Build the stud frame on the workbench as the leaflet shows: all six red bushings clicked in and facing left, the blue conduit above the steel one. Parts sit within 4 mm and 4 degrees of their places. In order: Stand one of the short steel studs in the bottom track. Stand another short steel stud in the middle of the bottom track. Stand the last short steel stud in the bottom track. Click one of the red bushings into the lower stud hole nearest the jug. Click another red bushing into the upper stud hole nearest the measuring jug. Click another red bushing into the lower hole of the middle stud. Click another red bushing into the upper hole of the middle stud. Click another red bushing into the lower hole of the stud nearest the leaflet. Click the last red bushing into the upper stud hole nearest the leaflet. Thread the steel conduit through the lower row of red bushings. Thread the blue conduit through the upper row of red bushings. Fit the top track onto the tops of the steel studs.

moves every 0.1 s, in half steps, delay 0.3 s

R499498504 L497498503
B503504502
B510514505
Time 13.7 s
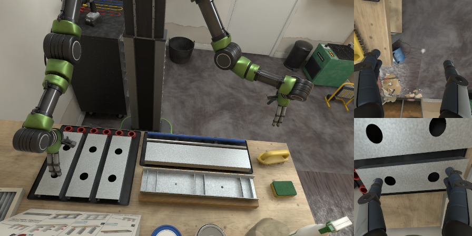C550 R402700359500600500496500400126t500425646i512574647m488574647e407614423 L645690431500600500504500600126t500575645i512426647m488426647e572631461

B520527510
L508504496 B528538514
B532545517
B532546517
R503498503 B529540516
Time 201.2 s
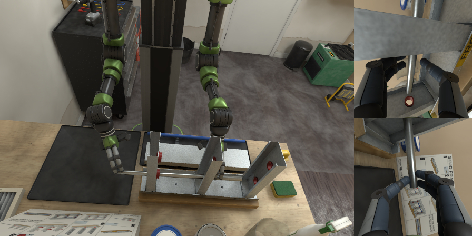C550 R463693343540525412496404471011t500486645i512513646m488514646e441648472 L559690340497537407503593537024t500521646i512479647m488480647e552648471

R497492501501500503500 L499500504499498502500t500495500i500505500m500506499
R496488501501500504500 L497502503501498504500t500500499i500505500m500501499
R496486501 L497502503t500498499i500501500m500503499
Lt500490496i500505498m500508497
R499494502499502502500 Lt500482493i500509496m500513496
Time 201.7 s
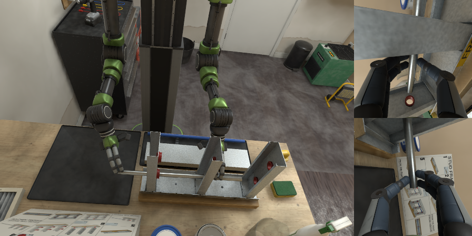C550 R462692343540525412496404471011t500486645i512513646m488514646e441648472 L559690340498537407502593537015t500517646i512485647m488485648e552648471

Lt500478490i500513494m500516494
Li500513494
Lt500480491m500516493
R499498502
hold
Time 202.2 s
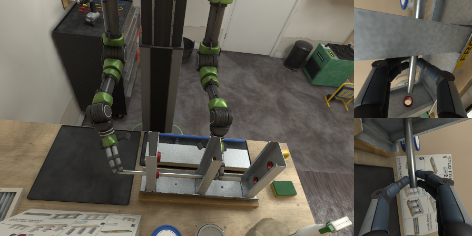C550 R462691343539526412498404471011t500486645i512513646m488514646e441648473 L559690340498538407501593538012t500515645i512486646m488487647e552648471

hold
hold
hold
Rt500515494m500481490
hold
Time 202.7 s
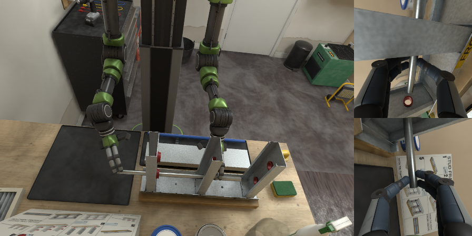C550 R462691343539526412498404471011t500486645i512513646m488514646e441648473 L559690340498538407501593538012t500515645i512487646m488487647e552648471

R506498502 L506498502
R516500503 L515496499500502500500
R530500504 L530496498
R544500503 L545496499
R554498502 L553498500
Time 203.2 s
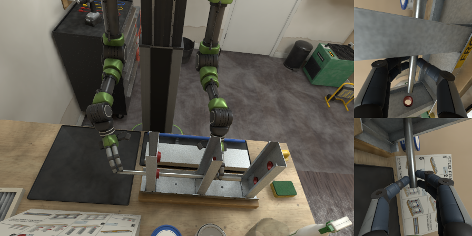C550 R463691343539526412498404471011t500485645i512513646m488514646e441648473 L559690340498538407501593538012t500515645i512487646m488487647e552648471

R558498499 L558498499
R558498499 L558498499
R553498500 L553498500
R551498501 L551498501
R549498500 L548498502
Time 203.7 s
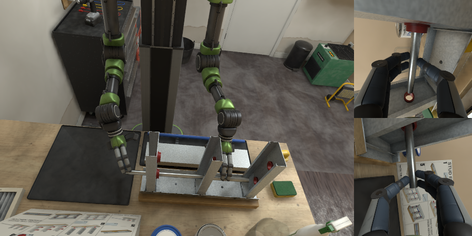C550 R472691343539526412498404471011t500485645i512513646m488514646e441648472 L569690339497538407501593538012t500515645i512487646m488487647e553648469

R551498501 L551498501
R553498500 L552496502
R546500501 L547498500
R532504501 L532502501
L515504501
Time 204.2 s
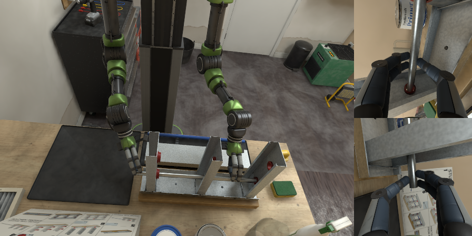C550 R482691342539526412498404471011t500485645i512513646m488514646e442648470 L579690339497538407501593538012t500515645i512487646m488487647e555647466

hold
hold
hold
R499502502
hold
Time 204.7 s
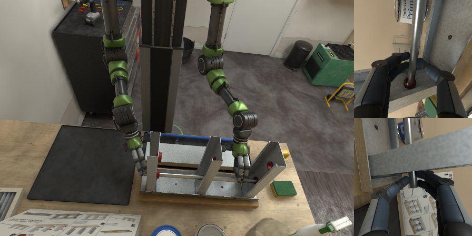C550 R486692342539526412498404471011t500486645i512513646m488514646e442648469 L583691339497537407501593537012t500515645i512487646m488487647e556647465

Rt500512495i500490496m500485493 Lt500484493i500511495m500513495
Rt500505499i500496499m500494498 Lt500494498i500504499m500505499
Rt500499500i500501500m500501500 Lt500501500i500499500m500499500
Rt500498500i500502500m500502500 Lt500502500i500498500m500498500
Rt500496500i500502500m500502500 Lt500503500i500497500m500497500
Rt500495500i500503500m500503500 Lt500503500i500496500m500496500
Rt500493501i500508500m500507500 Lt500508500i500492500m500491500
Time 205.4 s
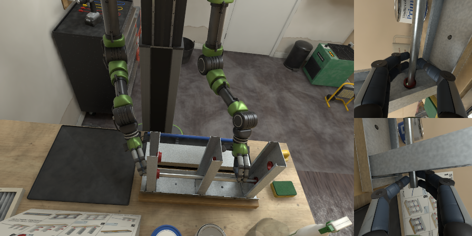C550 R486692342539526412498404471014t500485645i512515647m488517647e442648469 L583691339497538407501593538016t500518646i512485646m488485647e556647465

Rt500494501i500509500
Rt500495501i500506500 Lt500504500m500495499
Rt500497500m500502500
hold
hold
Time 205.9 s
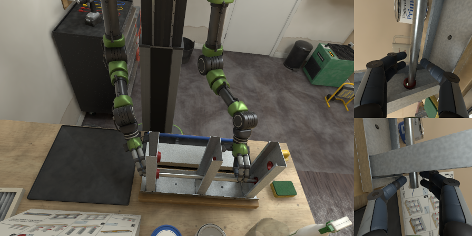C550 R486692342539526412498404471030t500477646i512524647m488524647e442648469 L583691338497538407501593538031t500525646i512477646m488477647e556647465

R498496506 L500498506
R487490531 L499488532
R470480566501500498500t500502500i500498500m500498500 L501476564501500498500t500498500i500502500m500502500
R455474603504500495500t500505499i500496499m500496499 L494468595510500497500t500495498i500503499m500503499
R444472629508498490500t500502500i500498500m500498500 L485468615523502495500t500498500i500501500m500501500
R445480650518498485500 L471486625546502495500t500494498i500504499m500504499
R453494664531496483500 L460510630566500494500t500501501i500500501m500500501
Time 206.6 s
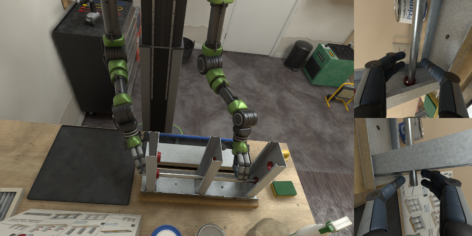C550 R484691347539526412497405470031t500476645i512524647m488523647e440648477 L583689343497538408501592538030t500524646i512477646m488477646e554648471

R474512669550492486500 L445528633572494489500
R498528669568490488500 L431538635568492482500
R517540663583488493500 L419536639552490474500
R528550661592488498500 L414532641535494468500
R541568648584492508500 L423530651520496467500
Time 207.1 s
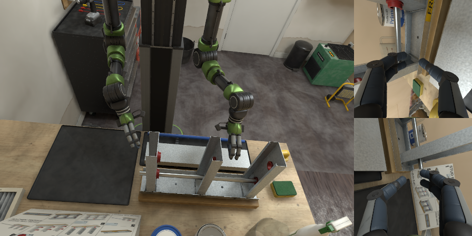C550 R475689377544539419490412453028t500478645i512522647m488522647e438644500 L576690368500566425505575566026t500522645i512478647m488478647e550648481

R551586632567498520500 L440530653512498472500
R543574594543502522500 L469546637519492494500
R528548554 L493562610528486516500
L507558570528486523500
L506538536
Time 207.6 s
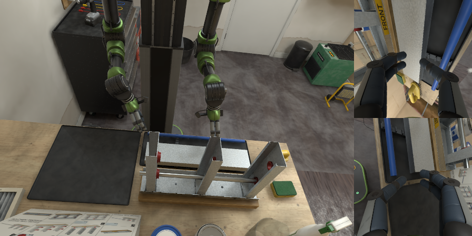C550 R482702406545575451495448415028t500477645i512522647m488522647e433644501 L562697396517579441514558581027t500523646i512478647m488478647e552644503

hold
hold
hold
hold
hold
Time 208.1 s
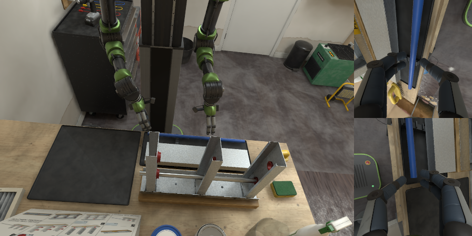C550 R484706410540580456497453412028t500477645i512522647m488522647e431644500 L562705408512587453504547588027t500523646i512478647m488478647e550644505

hold
R500500500 L500500500
hold
hold
R499500502
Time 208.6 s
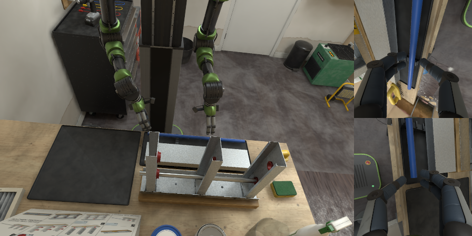C550 R484706410540580456497453412028t500477645i512522647m488522647e432644500 L562705408512587453504547588027t500523646i512478647m488478647e550644505

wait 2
R506514494 L503514492
R514526486 L505530485
R518536479 L508540477499500502500
R520536479500498500500 L508542477
R517532483 L507536481
R515526486 L503530484
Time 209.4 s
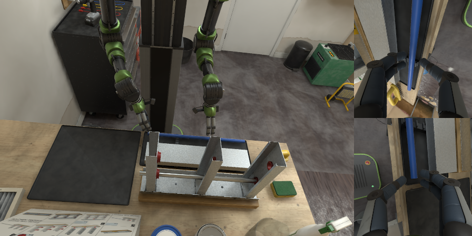C550 R485709409540580456497453412028t500477645i512522647m488522647e432644498 L562708407512587453504547588027t500523646i512478647m488478647e550645503

R509518493 L501518490
hold
Rt500497501
R500504500t500501501i500496500m500495500 Lt500498501i500505500m500505500
Rt500502501i500495500 Lt500497501i500506500
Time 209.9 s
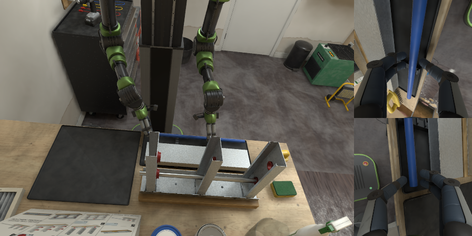C550 R488714406541580456497453412025t500480644i512522647m488522647e433645493 L564714403512587453503547588025t500521645i512478647m488478647e550645499

Rt500502501i500495500m500494500 Lt500497501i500506500m500506500
Rt500503501i500495500m500494500 Lt500496501i500506500m500506500
Rt500503501i500495500m500494500 Lt500499500i500506500m500506500
Rt500498501i500495500m500499500 Li500502499m500501499
Rt500501500i500499500m500498499 Lt500492496i500506497m500506497
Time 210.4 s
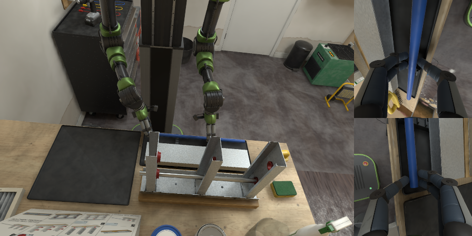C550 R488715406541580456497453412016t500484645i512518647m488517647e433646493 L564714403512587453503547588016t500517646i512484647m488483647e550645499

Rt500508497i500495498m500492497 Lt500484493i500511495m500510495
Rt500515494i500490496m500487495 Lt500479490i500515493m500514494
Rt500519491i500486494m500484494 Lt500481491i500515494
Rm500484493 Lt500482492
Ri500486494m500483493 Lm500514495
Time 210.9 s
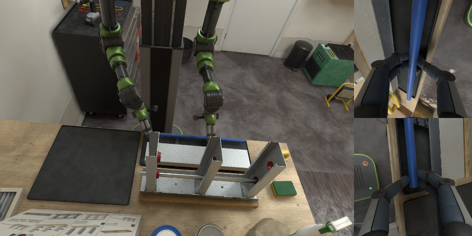C550 R488715406541580456497453412011t500486645i512514646m488515647e433646493 L564714403512587453503547588012t500515645i512486646m488486646e550645499

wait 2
R499476497496500499500 L498476499496498501500
R496452492492500499500 L496452494492498499500
R484428479485500501500 L483430483485498501500
R467418467478500501500 L468418470478500501500
R445412451470500502500 L446410454470500500500
R428408439466500501500 L428408439466500501500
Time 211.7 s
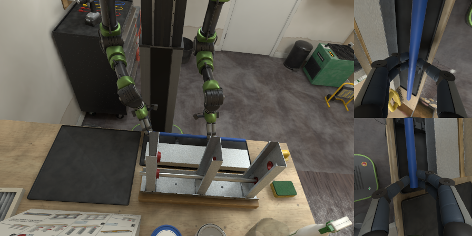C550 R488709405541579454497450413011t500486645i512514646m488514647e433645495 L563709402512586450503550586012t500515645i512486646m488486646e550645501

R413408429461500501500 L412408431461500501500
R403410426461500501500 L403410427461500501500
R394416427461500501500 L392414432463500502500
R385422430463500502500 L385420436463500502500
R375428435465498503500 L376426443465498503500
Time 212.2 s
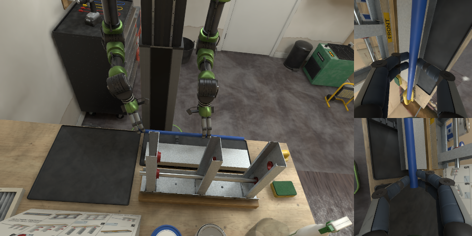C550 R475692392541567438498433426011t500486645i512514646m488514647e437644499 L550692390513573433502568574012t500515645i512486646m488486646e555645500

R367432438468498501500 L367432449468498501500
R361438443470496502500 L359438455470496502500
R355442447472496501500 L355442460472496501500
R352448450472496501500 L352448463474496501500
R349454453474498501500 L348454468476496502500
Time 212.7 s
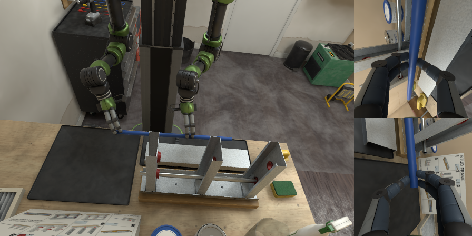C550 R451677379542551425499418443011t500486645i512514646m488514647e446646494 L526677378514556418501583556012t500515645i512486646m488486646e558647489

R345460458477498500500 L345460471478498501500
R344466462478498501500 L344466474478498501500
R342472468481496500500 L342472480481498500500
R340480471483496500500 L340478484483496500500
R340484473485496501500 L340484486485496501500
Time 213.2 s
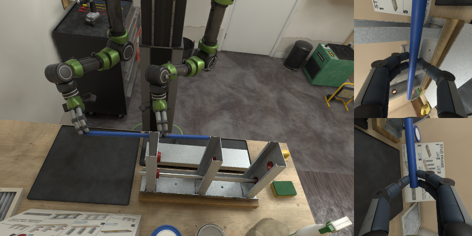C550 R422668369544538419500409458011t500486645i512514646m488514647e444648478 L497668371516542411499591542012t500515645i512486646m488486646e547648473

R338488477487498502500 L337488487485496501500
R338490477487498500500 L338492490487498500500
R343492476487498500500 L343492487487498500500
R358492471489500500500 L357492477489500500500
R379492466491502501500 L377492463491504501500
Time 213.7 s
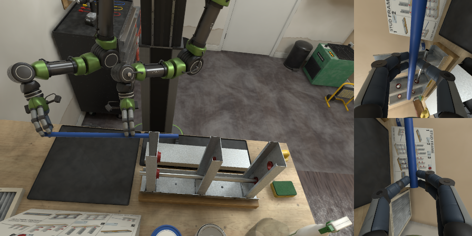C550 R390665363547529417501405468011t500486645i512514646m488514647e428646462 L465665367519532407499595532012t500515645i512486646m488486646e526643461

R407492457493506502500 L408494442493508502500
R436492446496510501500 L436496422496510501500
R466494435497514501500 L465496401497514501500
R486496431497516501500 L487496393499516502500
R498496446 L498496416
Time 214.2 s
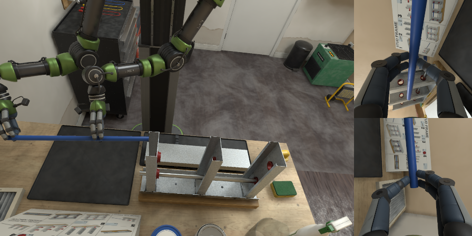C550 R366664355546524414501404474011t500486645i512514646m488514647e410640451 L441664358518526405499597526012t500515645i512486646m488486646e507632451

R502498469500508500500
L502496484500504500500
hold
hold
L503498503
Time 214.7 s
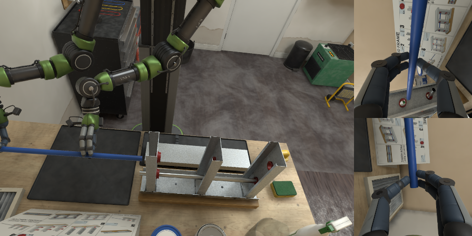C550 R364664345540523411499403474011t500486645i512514646m488514647e408638447 L439664343511526404501597526012t500515645i512486646m488486646e503627443

hold
R504498501
R506496502 L506500502
L506498502
R505496504
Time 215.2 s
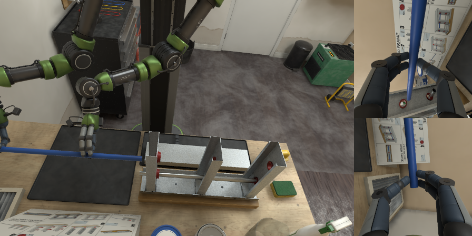C550 R364664346539524411499403474011t500486645i512514646m488514647e409638446 L439664343511526404501597526012t500515645i512486646m488486646e504627443

hold
hold
hold
R511486504 L512488502
R520476505 L521476501
R530466504 L529468502500502500500
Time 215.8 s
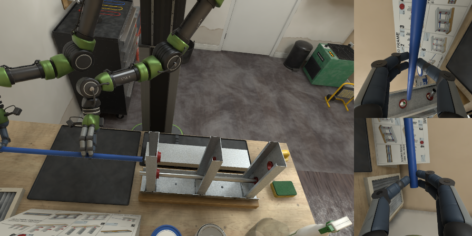C550 R365664346539523411499403474011t500486645i512514646m488514647e409638447 L440664343511526404501597526012t500515645i512486646m488486646e504628443

R534466506500502500500 L535466504
R538472505 L537472503
R539482503 L540482501
R542490500 L542490500
R544496501 L544496501
